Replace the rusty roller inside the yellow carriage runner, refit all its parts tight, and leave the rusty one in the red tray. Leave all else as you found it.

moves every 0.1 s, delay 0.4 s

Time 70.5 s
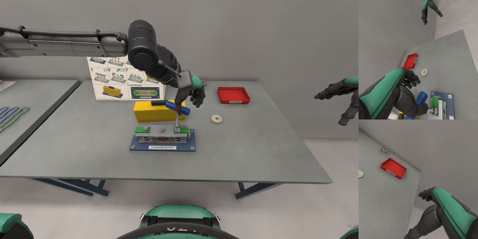C549 R622567321500600500517500599096t515488623i521606624m504606625r487607622l472604602e622562225 L508567321501600501418501443051t515487624i521421625m504420625r487420622l473418609e404513287

Lt501486497i500509499m500505499e500495498
L500500501500499501500t500502500i501500500m500501500
Li500497500
Lt499510502m500498501
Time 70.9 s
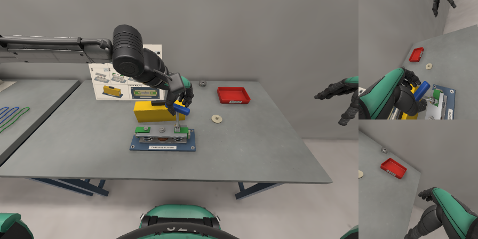C549 R622567321500600500517500599096t515488623i521606624m504606625r487607622l472604602e622563225 L499568323502600501430502429038t516479624i521426625m504425625r487425622l473423609e399514283

hold
hold
hold
hold
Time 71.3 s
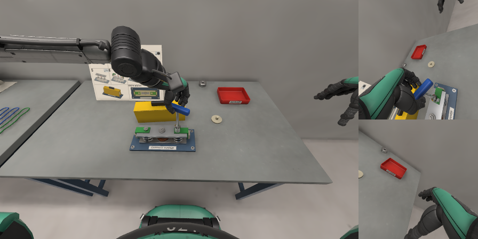C549 R622568321500600500517500599096t515488623i521606624m504606625r487607622l472604602e622563225 L499569324501600501431501428034t516477623i521428625m504427625r487425622l473423609e399513283

hold
hold
hold
L500500500500497500500t500498500i500502500m500502500r500502500l500502500
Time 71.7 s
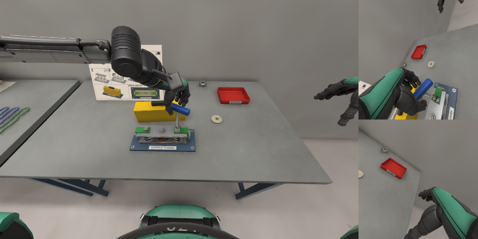C549 R622568321500600500517500599096t515488623i521606624m504606625r487607622l472604602e622563225 L499569324501600501431501428040t515481624i521425625m504426625r487425622l473423609e399513283

L501500501500493500500t500493499
L501500501500488500500t500498500i500501500l500502500
L501501501500484500500t500494499i500502500m500502499
L501500500500486500500t500502500i500501500m500501500
L501500500500490500500t500499500m500503500r500503500l500503500
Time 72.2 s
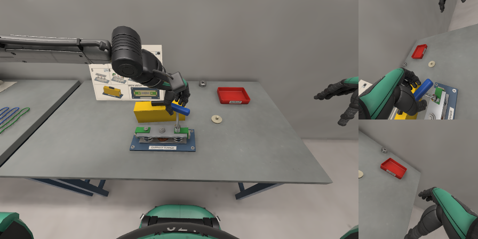C549 R622567321500600500517500599096t515488623i521606624m504606625r487607622l472604602e622563225 L499569324501600501434501425037t515479624i521427625m504427625r487426622l473424609e400512284

L500500500500495500500t500498501i500504501m500504501r500505500l500505500
L500500500i500504500m500504500r500505500l500505500
Lt500497500i500504500m500503500
Lt500496499m500502499
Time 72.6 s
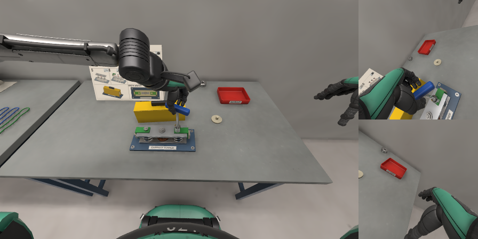C549 R622568321500600500517500599096t515488623i521606624m504606625r487607622l472604602e622563225 L499569324501600501450501413033t515477624i521428625m504429625r487427622l473425609e403511286

Lt500491498i500504499m500503499
Lt500497500i500504500m500503500r500503500l500503500
Lt500498500m500504500r500505500l500505500
Lt500504501i500503501m500504501r500505500l500505500
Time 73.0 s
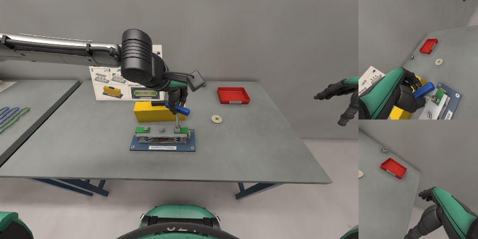C549 R622567321500600500517500599096t515488623i521606624m504606625r487607622l472604602e622563225 L499569324501600501452501413026t515473624i521432625m504433625r487432622l472430609e403511286

Li500504500m500505500r500505500l500505500
Li500505500m500505500r500505500l500505500
Li500506500m500506500r500505500l500505500
Lm500501500r500505500l500505500
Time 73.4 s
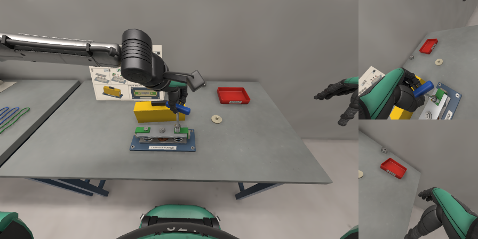C549 R622567321500600500517500599096t515488623i521606624m504606625r487607622l472604602e622563225 L499569324501600501451501413019t515470624i521436625m504436625r487436622l472434609e403511286

Lm500499500r500506500l500505500
Lt501487497i500504498m500502498r500503499l500504500
Lt502475493i500509496m500506498r501503499
L500500500500499500500t503468488i500514494m500508496r501504498
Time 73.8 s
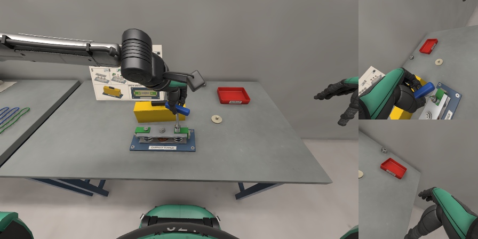C549 R622568321500600500517500599096t515488623i521606624m504606625r487607622l472604602e622563225 L499569324501600501451501413018t515474625i521441626m504441626r487442622l472440609e403511286

L500499500500498500500t502471489i499515494
L500499500500496500500t502471489i499517493m501509496l500502500
L500497500500496500500t501472489
L500496499500496500500m501508497
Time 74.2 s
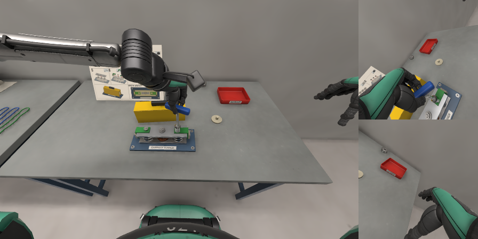C549 R622567321500600500517500599096t515488623i521606624m504606625r487607622l472604602e622563225 L499569324501600501452501412014t516471624i521441626m504442625r488443622l472444609e403511286

L500495500500496500500
L500495500500494500500
L499496500500480500500e515489505
L499499500500465501500e528484511
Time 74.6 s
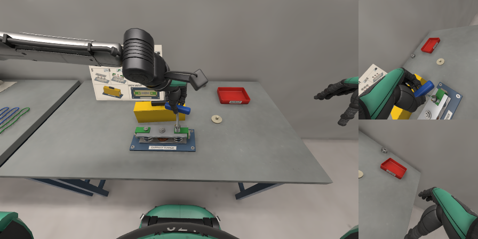C549 R622568321500600500517500599096t515488623i521606624m504606625r487607622l472604602e622563224 L499569324501600500457501410014t517471624i522441626m504442625r488444622l472445609e404510286

L500500500500458501500
L500499500500456500500
L499499499500456500500e542491513
L499499499500458501500
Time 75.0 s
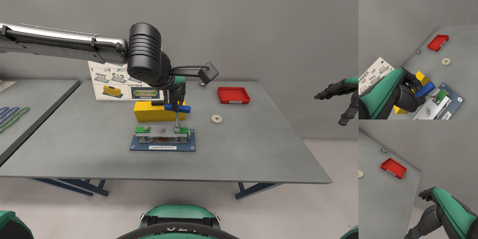C549 R622567320500600500517500599096t515488623i521606624m504606625r487607622l472604602e623562225 L499567324501600501484501401014t517471624i522441626m504442625r488444622l472446609e410505288

L499497499500471501500
L500495499500485501500
L500492500500491500500t500472489l500501500
L500490499499493500500e505493498
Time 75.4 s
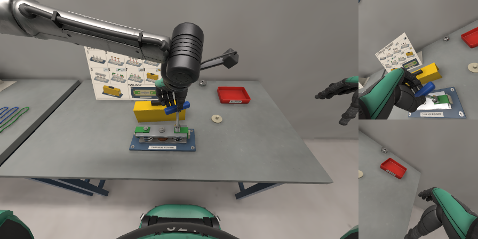C549 R622567321500600500517500599096t515488623i521606624m504606625r487607622l472604602e622562225 L498567324501600501545500411014t517471624i522441626m504442625r488444622l472446609e426502294

hold
L500497499
L500499500
L500499500500500500500
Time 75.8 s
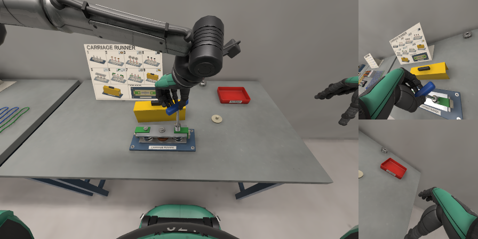C549 R622567320500600500517500599096t515488623i521606624m504606625r487607622l472604602e622562224 L498564324500600500561500420014t517471624i522441626m504442625r488444622l472447609e430501294

L500499500
L500496500
L498493500500502500500
L489494500500515500500
L480497500500529499500t499472489l500499500
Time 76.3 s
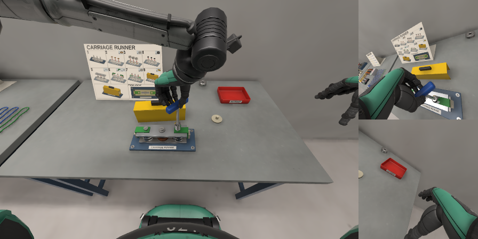C549 R622567320500600500517500599096t515488623i521606624m504606625r487607622l472604602e622562224 L498563324500600500561500421014t517471624i522441626m504442625r488444622l472447609e431500294

L474499501500535499500
L473499501500536500500e442513476
L474499501500537500500e444515470
L477499500501534499500e450518468
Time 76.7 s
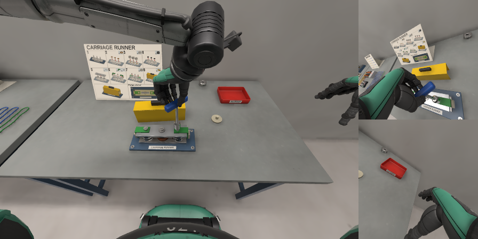C549 R622567320500600500517500599096t515488623i521606624m504606625r487607622l472604602e622562224 L495562324500600500549500413014t517471624i522441626m504442625r488444622l472447609e420501291

L485499500501521499500
L494499500500508500500
hold
hold
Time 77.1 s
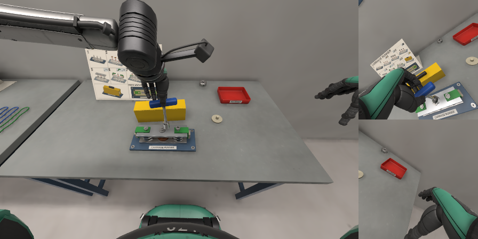C549 R622567320500600500517500599096t515488623i521606624m504606625r487607622l472604602e622562225 L485561325500600500497500400014t516471624i522441626m504442625r488444622l472446609e398507280

L501501499501498500500
L501503499501497500500
L501505499
L500506499500499500500
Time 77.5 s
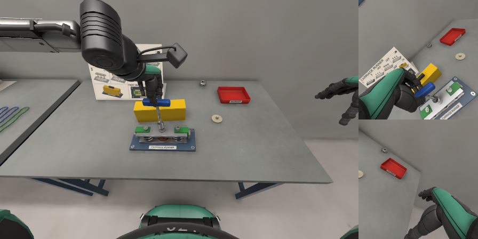C549 R622567320500600500517500599096t515488623i521606624m504606625r487607622l472604602e622562224 L482561324501600500484501401014t516471624i522441626m504442625r488444622l472446609e395509277

hold
hold
L500499500
hold
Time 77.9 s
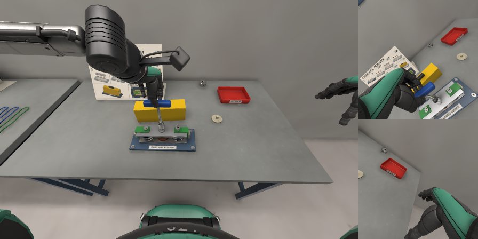C549 R622567320500600500517500599096t515488623i521606624m504606625r487607622l472604602e622562225 L483563324501600501487501401014t516471624i522441626m504442625r488444622l472446609e395509278

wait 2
L499500500
L499501500
L500502500
L500504499
L500505499
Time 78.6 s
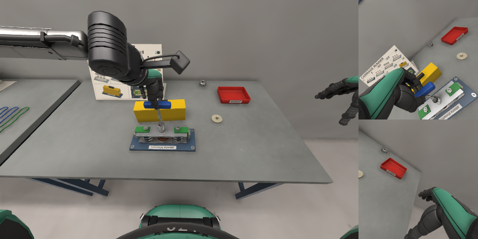C549 R622567320500600500517500599096t515488623i521606624m504606625r487607622l472604602e622562225 L483564324501600501487501401014t516471624i522441626m504442625r488444622l472446609e395509278

L500504500
L500501500
hold
hold
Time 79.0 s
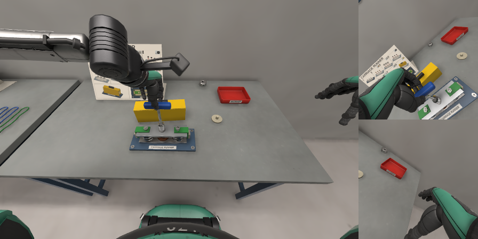C549 R622567320500600500517500599096t515488623i521606624m504606625r487607622l472604602e622562225 L482565324501600501487501401014t516471624i522441626m504442625r488444622l472446609e395510279

hold
L499499500500487500500
L499499500500473500500t498472489i498518493m500509496r501505498l500501500
L500499500500468500500e527486517
L500499500500467500500t502471489i498515494
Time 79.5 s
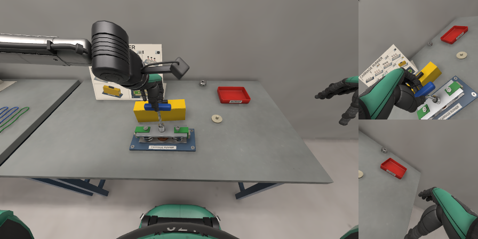C549 R622567320500600500517500599096t515488623i521606624m504606625r487607622l472604602e622562225 L483566324501600501487501401014t516471624i522441626m504442625r488444622l472446609e395510279

L499499500500467501500t506470489i499511495m501509496r501509496
L499500499499467501500t510469490i499508497
L499500498499467500500t514468489i500505498e530493513
L499500497500468500500e528485507
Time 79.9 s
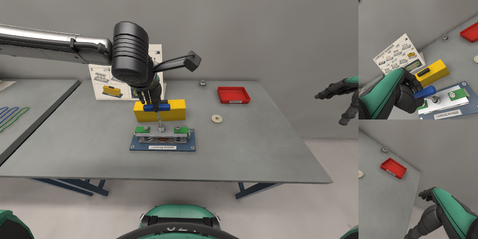C549 R622567321500600500517500599096t515488623i521606624m504606625r487607622l472604602e622562224 L482566325501600502529501404014t508473624i521447624m504442625r488438623l472447609e405506285

L499500498500479500500t516467489i500504498r500512495
Li499507497
L499500500t504471489i499516494r500503499
Li499519493m500509496r499500500
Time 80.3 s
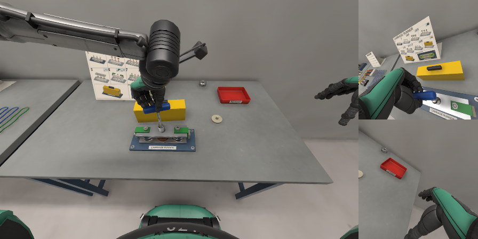C549 R622567320500600500517500599096t515488623i521606624m504606625r487607622l472604602e622562224 L482566324500600501569501427014t509474624i521446624m504442625r488438623l472447609e417502290

hold
Lt500473489i498519492r500501500
Lt500486496i499510497m501505498
Lt501500500i501500500m501500500r501500500
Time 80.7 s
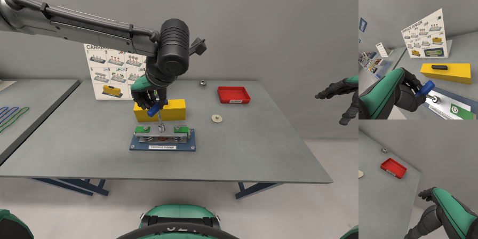C549 R622567320500600500517500599096t515488623i521606624m504606625r487607622l472604602e622562225 L482566324500600501574501432014t519470624i521440626m504442625r488445620l472447609e419501291

Lt501501500i501499500m500499500r500499500l500499500
Lt500501500i500498500m500498500r500498500l500498500
Lt500501500i500498500m500497500r500497500l500497500
Lt500502500i500497500m500497500r500496500l500496500
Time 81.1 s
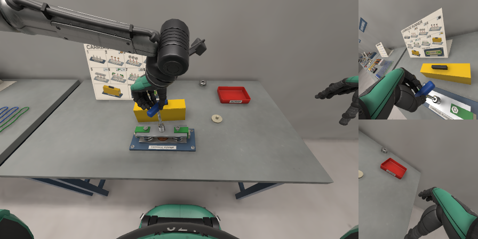C549 R622567320500600500517500599096t515488623i521606624m504606625r487607622l472604602e622562225 L481566324499600501574501432015t518472625i521440626m504442625r488444621l472447609e419501291

Lt498505500i500492500m500491500r500490501l500492500
Lt497504500i499494500l500490500
Lt497501500r500493501l500490500
Lt498498500i499499500r500497500l500491500
Li500500499
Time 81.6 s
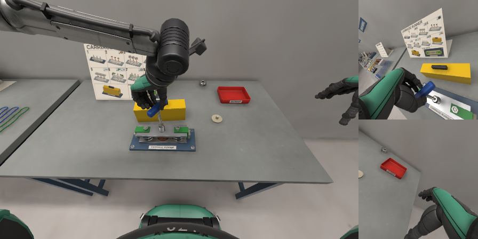C549 R622567320500600500517500599096t515488623i521606624m504606625r487607622l472604602e622562225 L482566324500600501573501432021t519474625i522437626m504439626r488441620l473443609e419501291

hold
L502501503500497500500t499502500i500498500m500498500r500497500l500496500e507494500
L506503509499493500500e517489501
L509504513499490500500i500498500e522492504
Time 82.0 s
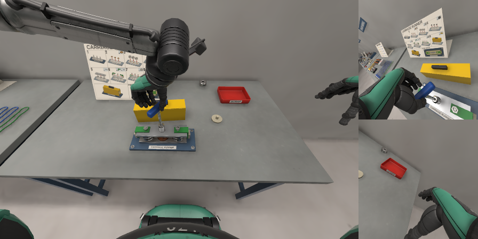C549 R622567320500600500517500599096t515488623i521606624m504606625r487607622l472604602e622562225 L482566324500600501573501432029t516476625i521431626m504432626r488432621l473431609e419501291

L509504514500488500500e522500507
L503503513500491500500t500503500i500496500m500496500r500496500l500497500e513502505
L493502512500496500500
L486500511500501499500t500504500i500496500m500496500r500496500l500497500
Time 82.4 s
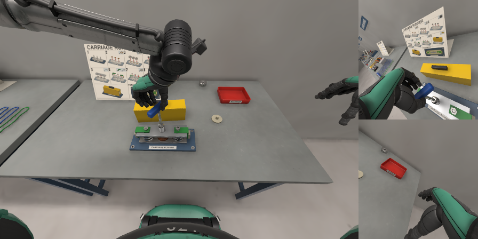C549 R622567321500600500517500599096t515488623i521606624m504606625r487607622l472604602e622562225 L483567327500600500578500437032t515477625i521430626m504430626r488429621l473427609e424499292

L483499511501505499500t500504500i500496500m500496500r500496500l500496500
L481499511501508500500
L477499510500508501500t501505499i500495500m500495500r500495500l500494500
L475499504500508500500t501503499i500497500m500497500r500497500l500497500
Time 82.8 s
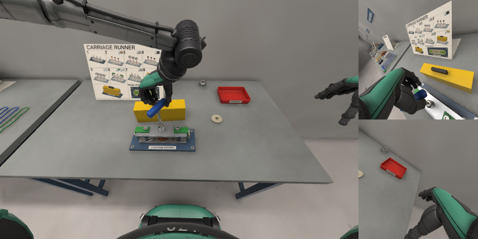C549 R622567320500600500517500599096t515488623i521606624m504606625r487607622l472604602e622562224 L483568332499600500584500446038t515480625i521426626m504426626r488426621l473424609e425500292

L476500496500508500500t500507499i500493500m500494500r500493500l500495500
L481500486500509500500t499504500i500497500m500497500r500497500
L488499479501509500500t499508500i500493500m500493500r500493500l500495500e479497485
L499499477501508500500t499505500i500497500m500496500r500497500l500496500
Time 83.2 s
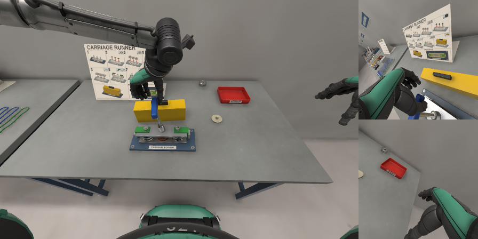C549 R622567320500600500517500599096t515488623i521606624m504606625r487607622l472604602e622562225 L474568337500600500578500437049t515486625i521422626m504422626r488421621l473419609e415500289

L511499478500508500500t499509500i500493500m500492500r500493500l500494499
L521500485499508500500t499505500i500496500m500496500r500496500l500499500
L528500496499508500500t499510499i500493500m500493500r500493500l500494498
L529500508500508500500
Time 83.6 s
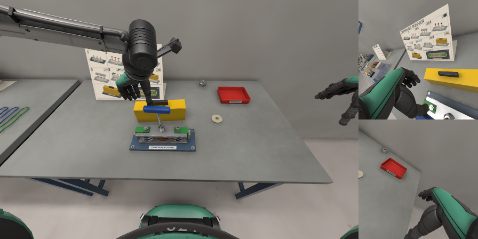C549 R622567321500600500517500599096t515488623i521606624m504606625r487607622l472604602e622562225 L468568331500600501569501427062t516492624i521416626m504416626r488415621l473413609e407500283

L527499519500509500500t500507499
L519499526500509500500e515500508
L508499530500508500500t502501500e506501504
L495499529501508499500t502499501e494504499
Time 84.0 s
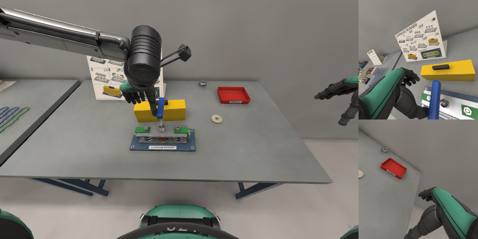C549 R622567321500600500517500599096t515488623i521606624m504606625r487607622l472604602e622562225 L477568326500600500560500420076t514500624i521409626m504409626r488409622l473408608e413499287

L483499524501508499500t502497501
L475499514501508500500t501496501
L473499501500508500500t501494501
L479500495500506500500t500495501
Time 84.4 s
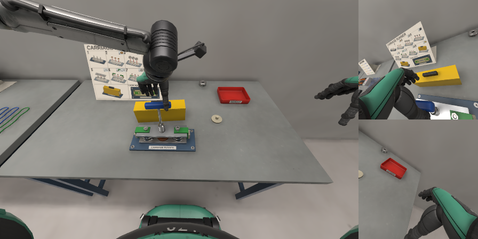C549 R622567321500600500517500599096t515488623i521606624m504606625r487607622l472604602e622563225 L483568337499600500549500413083t514505623i521407626m504407626r488407621l473405607e415500289

L490500496t499495501
L498500499500501500500t499497500
Lt498498500
hold
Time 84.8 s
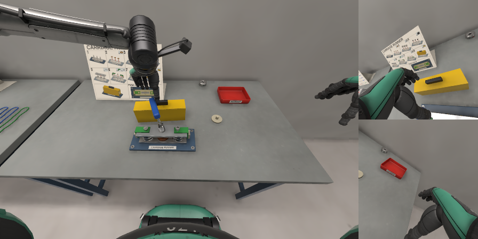C549 R622567320500600500517500599096t515488623i521606624m504606625r487607622l472604602e622562224 L474568341500600500538500408080t517502624i521407626m504407626r488407621l473405607e405503284

Lt499501500
L498499493501502500500t500502500
L495499482500505500500
L498499474500507500500e485498487
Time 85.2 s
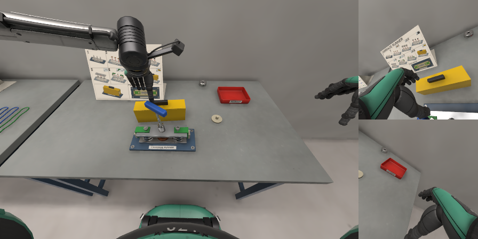C549 R622567320500600500517500599096t515488623i521606624m504606625r487607622l472604602e622562225 L472568341500600500537500407076t516498625i521407626m504407626r488407621l473405607e404503283

L508499472500508500500t499502499e493496492
L519500477500509500500t499502499e504494500
L529500486499509500500t499503499
L533499499499508500500
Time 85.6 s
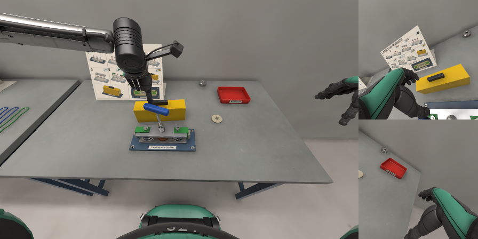C549 R622567320500600500517500599096t515488623i521606624m504606625r487607622l472604602e622562224 L471568336500600501532501405076t516498625i521407626m504407626r488407621l473405607e400503280

L531500510500508500500
L524500520500508500500t501501500
L514499527500508500500
L501499529500509499500e500504502
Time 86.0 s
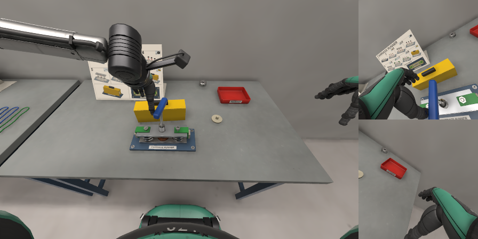C549 R622567321500600500517500599096t515488623i521606624m504606625r487607622l472604602e622562225 L480568328500600501520501402078t514500624i521407626m504407626r488407621l473405607e405501283

L488499526501509499500t502498501
L479499517501508499500
L474500505501508500500t501497501
L475500493500508500500
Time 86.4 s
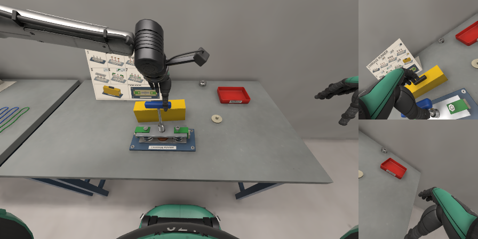C549 R622567321500600500517500599096t515488623i521606624m504606625r487607622l472604602e622562225 L489568337499600500508500400080t514502624i521407626m504407626r488407621l473405607e410502287

L480499482500508500500t499498500
L491500474500508500500t498499500
L503500470500508500500t498500499e488500488
L515499473500509500500t498501499e498496496
